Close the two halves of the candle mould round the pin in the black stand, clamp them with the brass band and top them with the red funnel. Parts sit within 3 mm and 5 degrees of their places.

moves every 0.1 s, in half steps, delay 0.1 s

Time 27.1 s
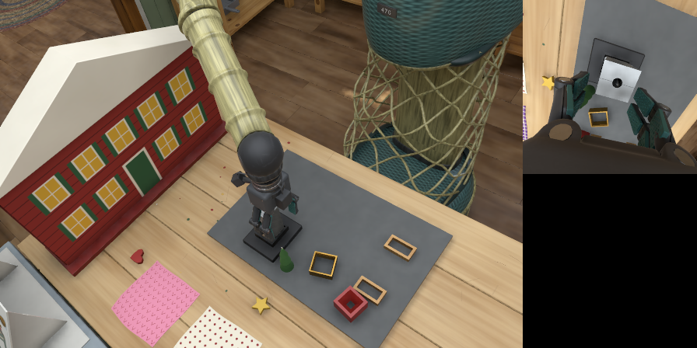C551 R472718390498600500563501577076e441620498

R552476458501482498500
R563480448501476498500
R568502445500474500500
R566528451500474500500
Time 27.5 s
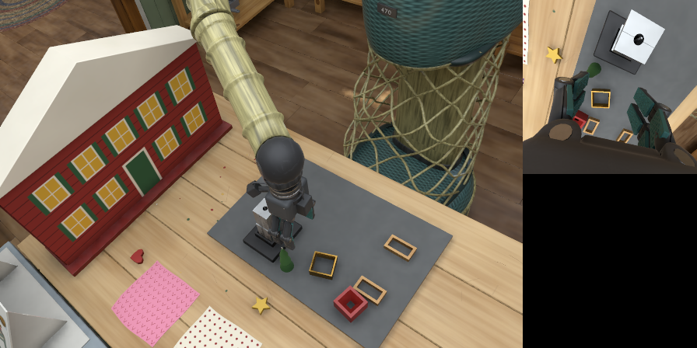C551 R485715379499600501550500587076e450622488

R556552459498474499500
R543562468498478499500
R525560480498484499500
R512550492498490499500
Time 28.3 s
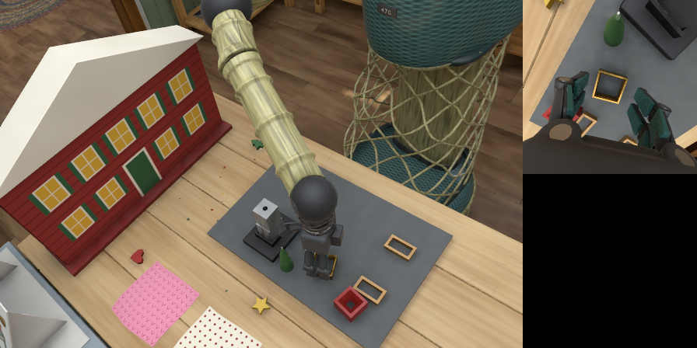C551 R496733372500600500533500594076e458636479

R500504500
hold
hold
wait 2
R499512502500498500490
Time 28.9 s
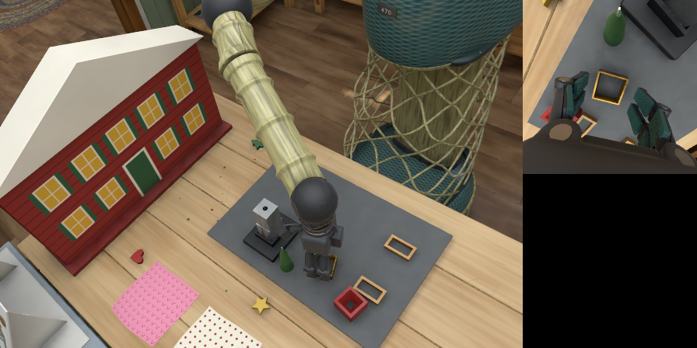C551 R496733372500600500533500594076e458636479

R499526502
R500530500
R501524498
R500516500
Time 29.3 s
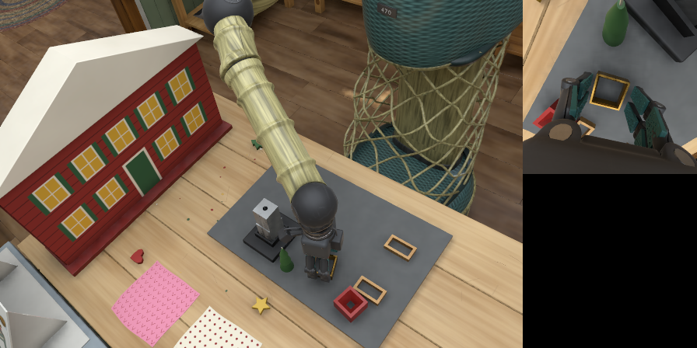C551 R495739372500600500532500595066e458639478

R500510500499500502460
R500504500499500502460
R500502500500500500460
R502502501500500500490
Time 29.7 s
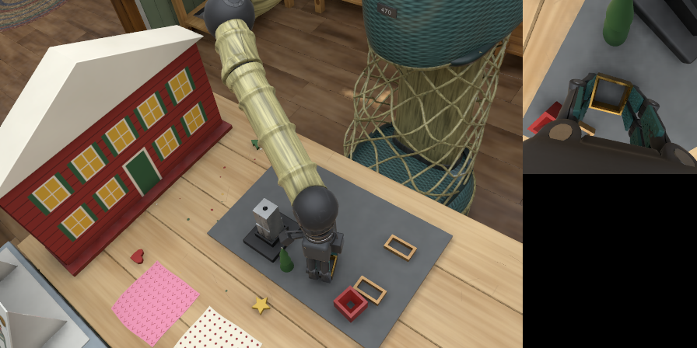C551 R495740372500600500532500595053e458640478

R502502501500500500490
R502502501500500500490
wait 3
R502484501500496500500
R502460501500490500500
R496430502500474500500
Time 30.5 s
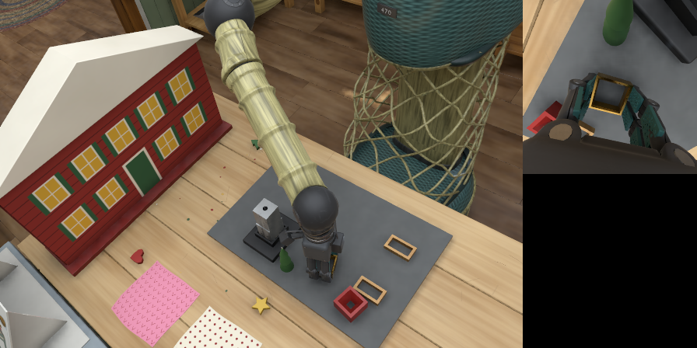C551 R495738372500600500530500595053e458638479

R493412505500456500500
R484406513500444500500
R475410520500440500500
R461418530501440498500
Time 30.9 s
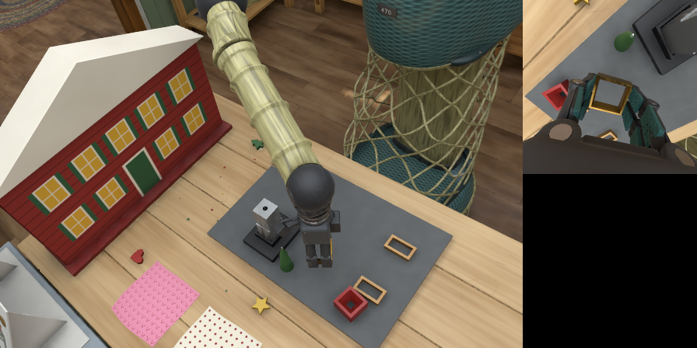C551 R493720374500600499496501600053e453628484

R453428539503440500500
R444438547500440500500
R439448550500440500500
R432462555501442498500
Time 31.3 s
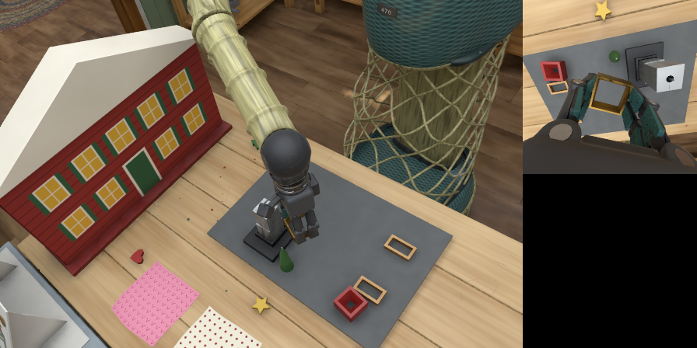C551 R482705383500600499451501587053e442622496

R431480557503446500500
R438498547500462500500
R453510536500480500500
R473518522502492501500
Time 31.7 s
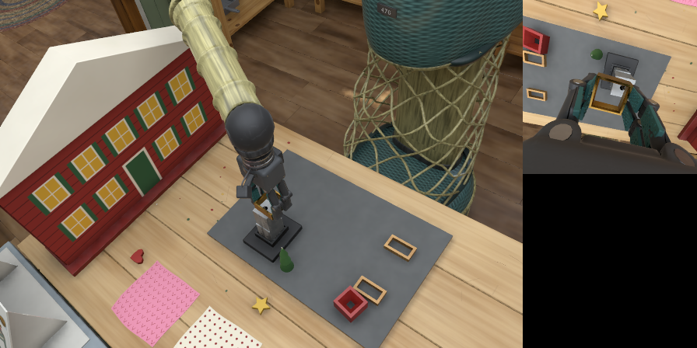C551 R468701394501600499425501566053e433623508

R491518508
R499514502
R500508500
hold
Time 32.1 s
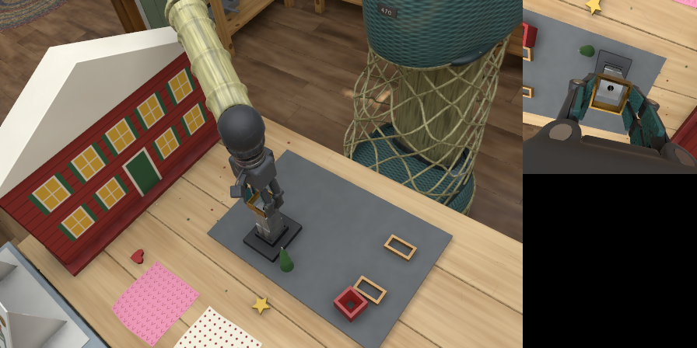C551 R466705396500600500423500564053e432624509

R500500500
R500500500
hold
hold
hold
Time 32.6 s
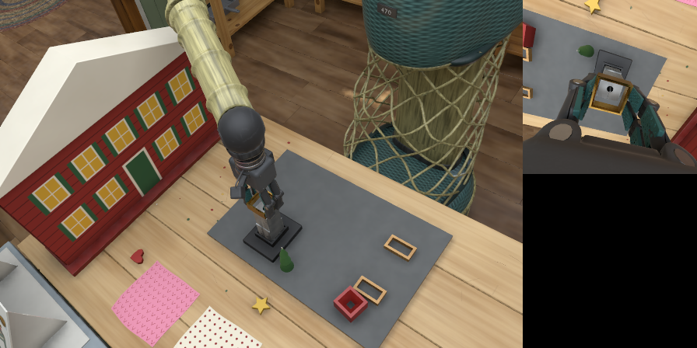C551 R465706396500600500424500565053e432624509

R500500500
R502502501
R502506501
R502506501
R502508501
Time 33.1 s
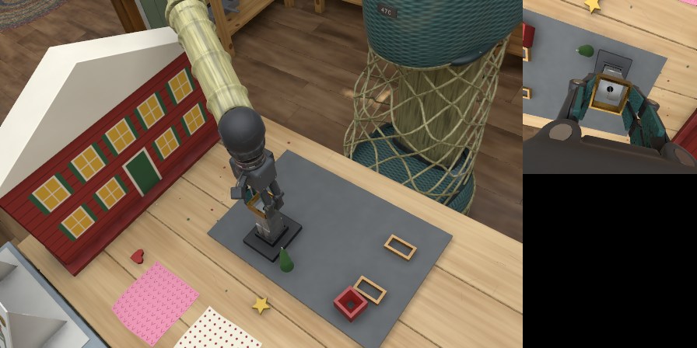C551 R466707396500600500424500565053e432625509

R500508503498500499500
R499508502
R500508500
R503510500
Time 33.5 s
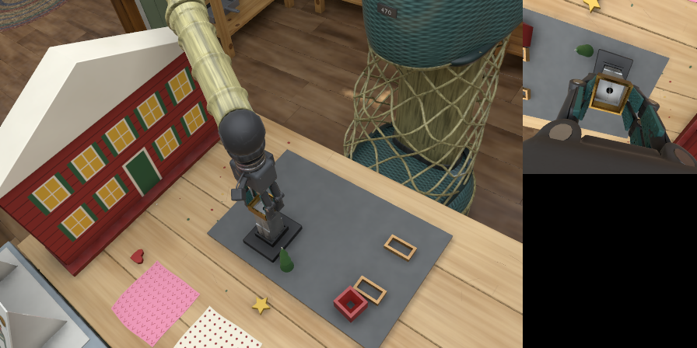C551 R465709396501600499424501565053e432626509

R503510500
R500510500
R500510500
R500508500
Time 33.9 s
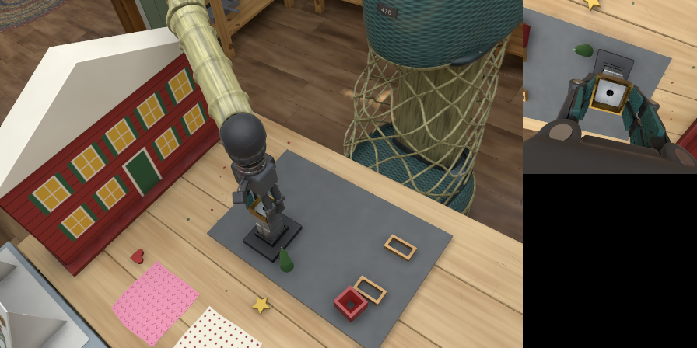C551 R465711396501600499424501565053e432628509

R502508501
R502508501
R500508500
R500508500
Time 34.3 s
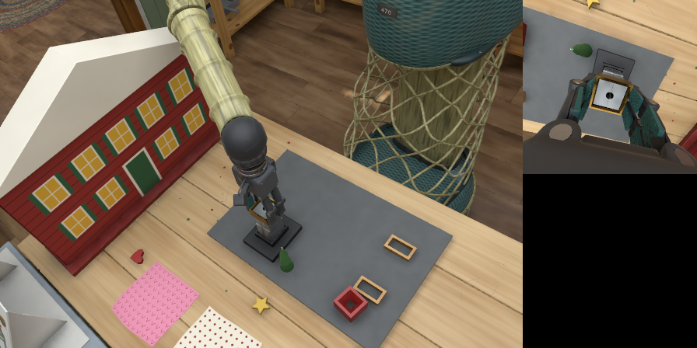C551 R466713396501600499424501565053e432629509

R500510500
R500510500
R500508500
R502508501
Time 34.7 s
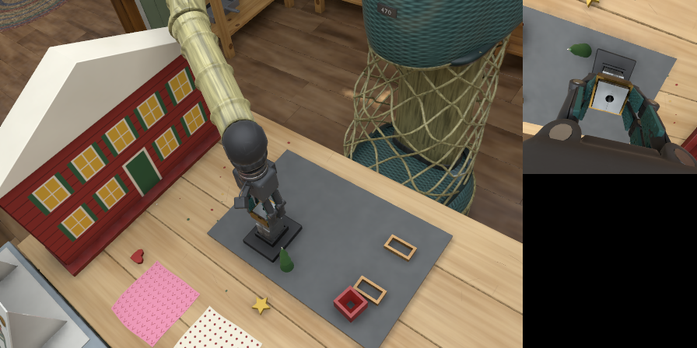C551 R465716396501600499424501565053e432630508

R502510501
R500510500
R500510500
R500510500
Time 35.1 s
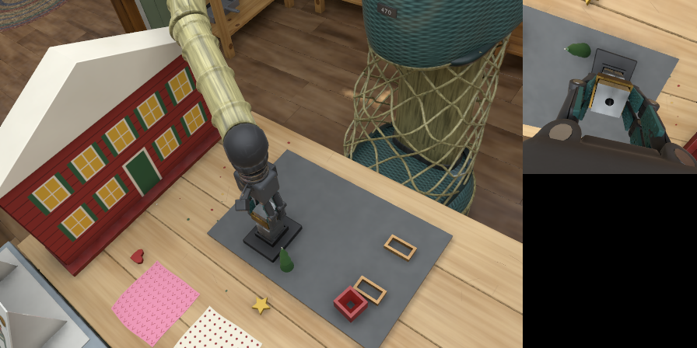C551 R465718396501600499424501565053e432631508

R503510500
R503508500
R500508500
R500508500
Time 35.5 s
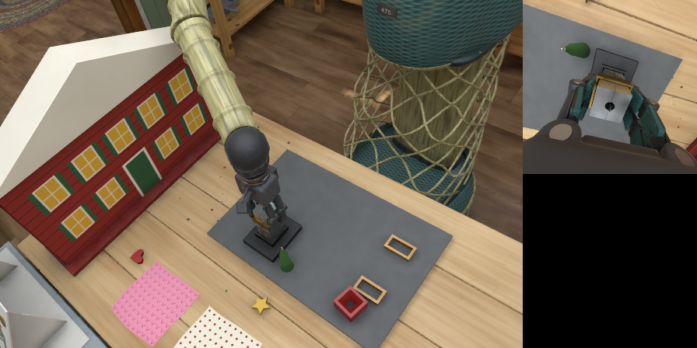C551 R466720396501600499424501565053e432632508

R500508500
R500508500
R502508501
R502504501
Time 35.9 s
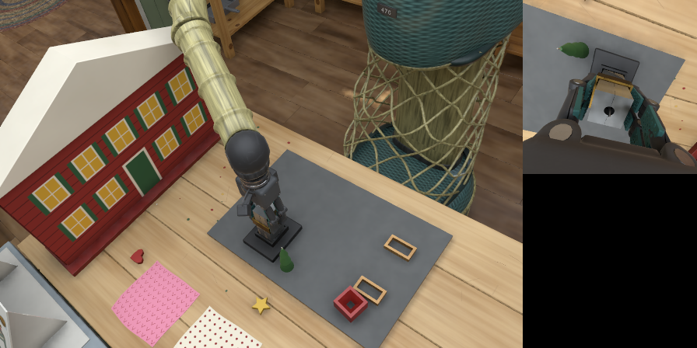C551 R465723396501600499424501565053e432633507

hold
hold
R500498500
hold
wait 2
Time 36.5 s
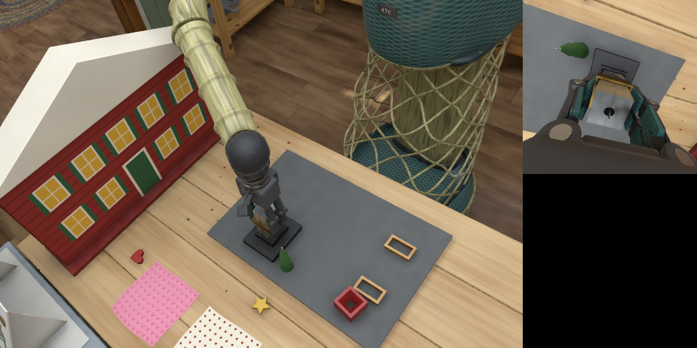C551 R465723396501600499424501565053e432633507

R500500500500500500521
hold
hold
hold
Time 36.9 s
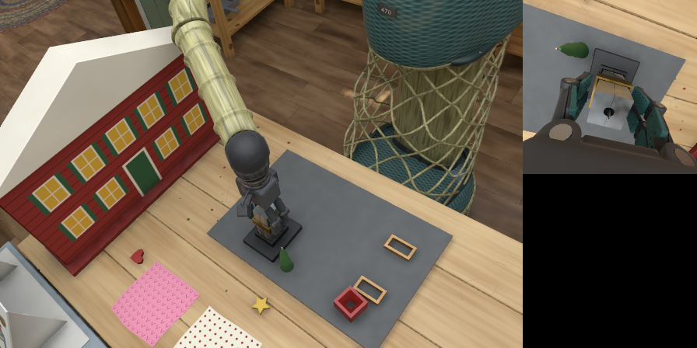C551 R465723396501600499424501565074e432633507

R502492501
R502474501
R503450497500502500500
R506428492500504500500
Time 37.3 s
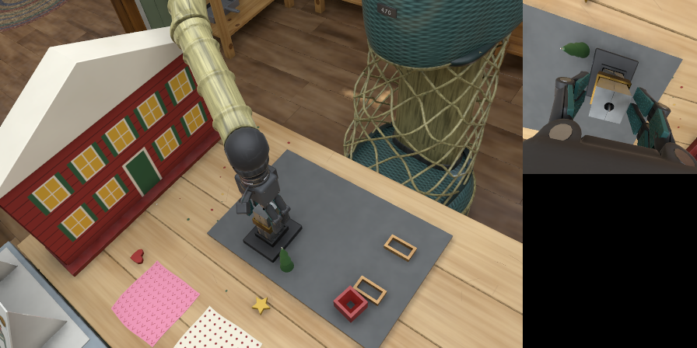C551 R466717396501600499424501565074e432630508

R517424483502504501500
R530442468502506501500
R546472450500506500500
R556502435500506500500
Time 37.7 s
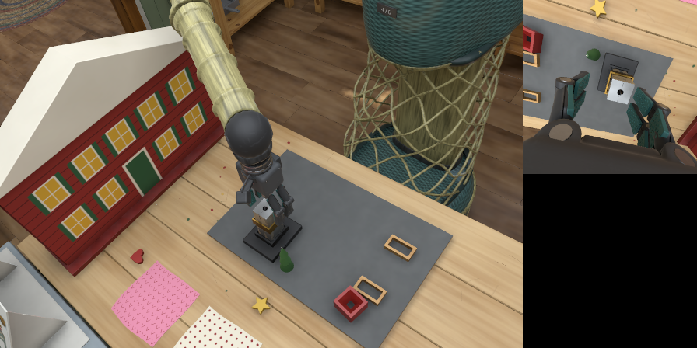C551 R472705389500600500427501568074e437624502

R564520425500506500500
R568528424500506500500
R568530424500506500500
R566530425499508502500
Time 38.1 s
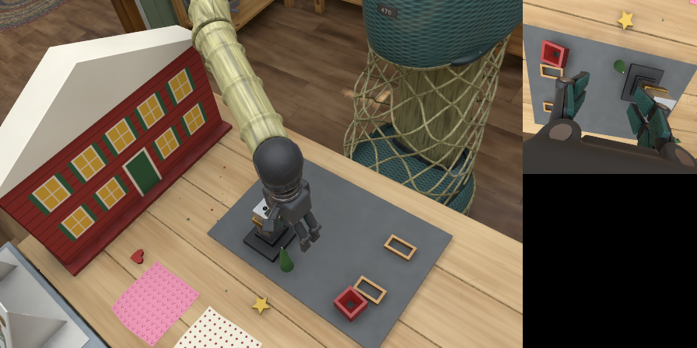C551 R486710372501600501430500571074e451630485

R565530424499508502500
R565532424499506502500
R564534425497506500500
R561542431497506500500
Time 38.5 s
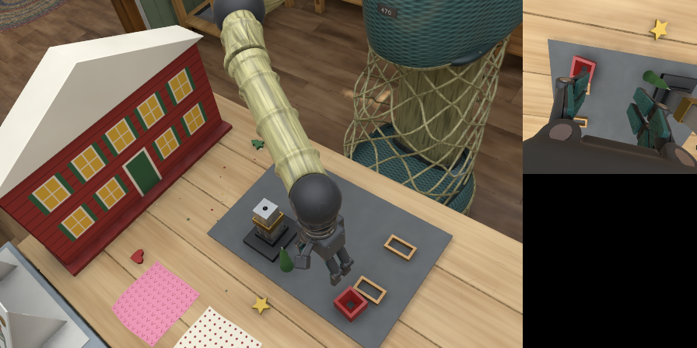C551 R500717356501600501434500575074e470638470

R551548444499506502500
R532554462
R514550480496502502500
R504536495
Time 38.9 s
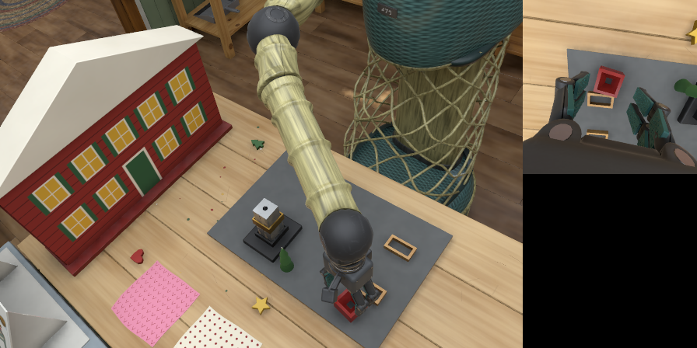C551 R508727347500600501436500577074e483647462

R500522500
R500514500500500500500
R500508500
hold
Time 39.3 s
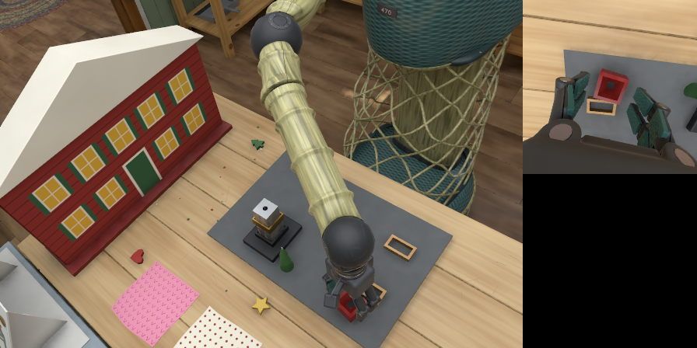C551 R508731347500600500436500577074e483649462

R499500502
hold
hold
hold
R500516500500500500490
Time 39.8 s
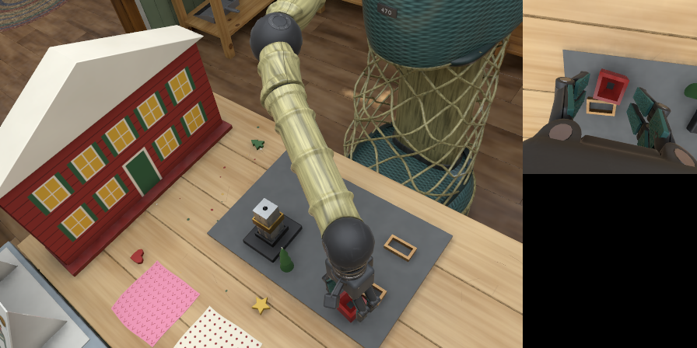C551 R508731347500600500436500577074e483649462

R499532502
R500536500
R500530500
R500520500
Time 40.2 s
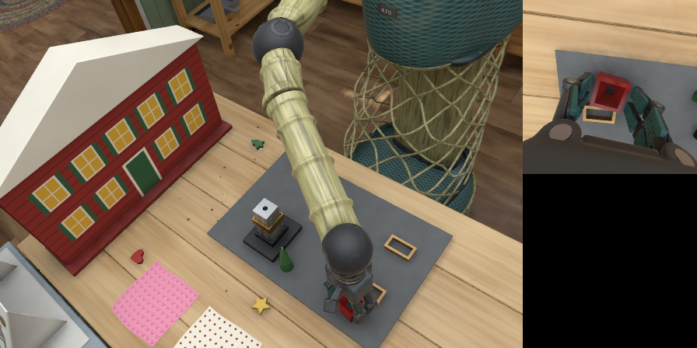C551 R508738347500600500436500577064e484653462

R500510500499500502460
R500504500500500500460
R500502500500500500460
R500502500500500500490
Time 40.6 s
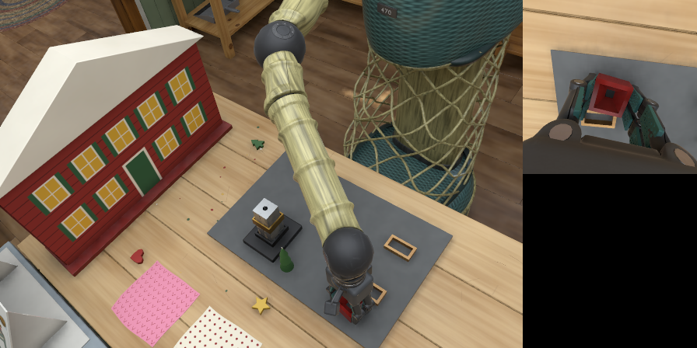C551 R508739347500600500436500577051e484654462

R500502500500500500490
R500502500500500500490
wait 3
R497484503
R494462508
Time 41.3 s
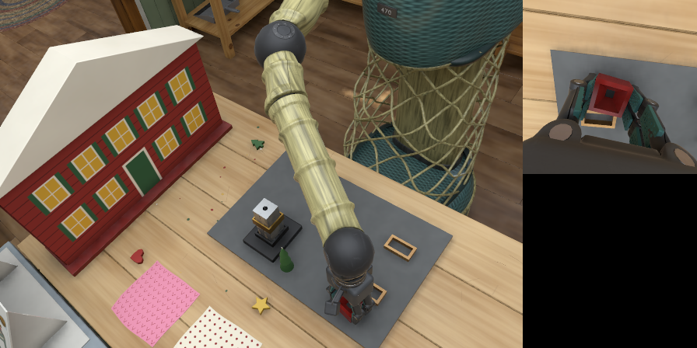C551 R508739347500600500436499577051e484653462

R479440524498496499500
R465430544498494499500
R451430558501494498500
R445436564503492497500
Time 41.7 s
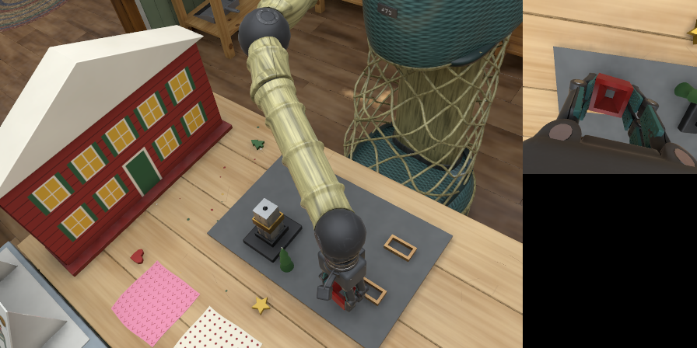C551 R502727354499600499434501575051e470642470

R441438566501492498500
R440438567503492500500e430444561
R442438568503492500500
R443440567503492500500
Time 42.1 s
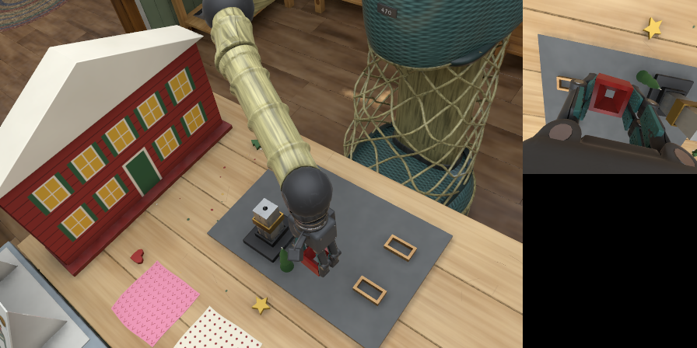C551 R490713368500600499430501571051e453631483

R440444570501492498500
R439450571501494498500
R436462575501494498500
R439478571503492500500
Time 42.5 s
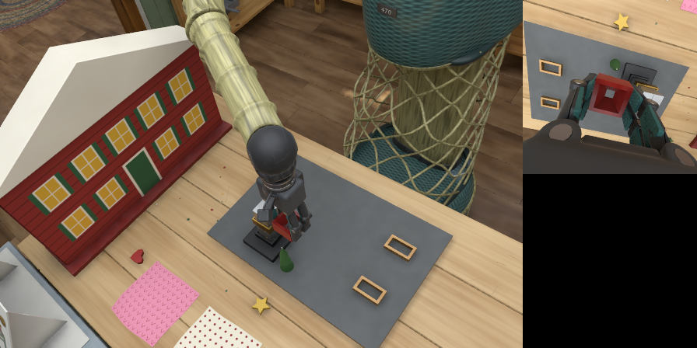C551 R477702383500600499426501567051e440623499

R447496560
R461510546
R477516527
R491516511500498500500
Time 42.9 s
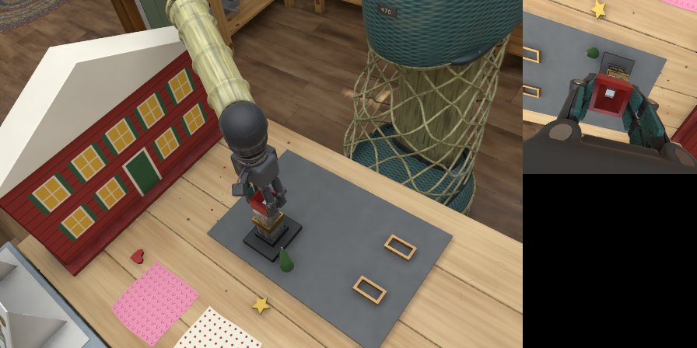C551 R466702395501600500424501565051e432623509

R497514503
R500510500
R500504500
hold
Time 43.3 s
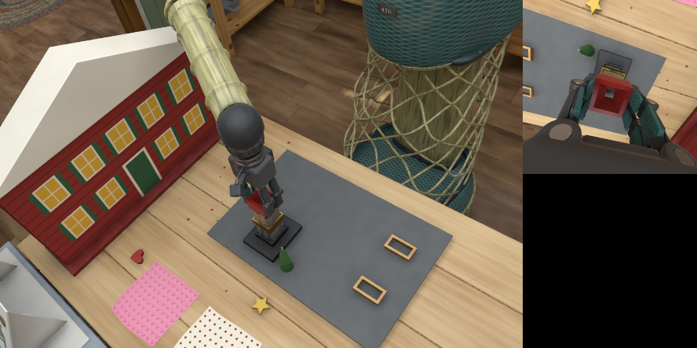C551 R466705396501600500423501564051e432624509

R500500500
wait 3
R500500500
R500504500
R500508500
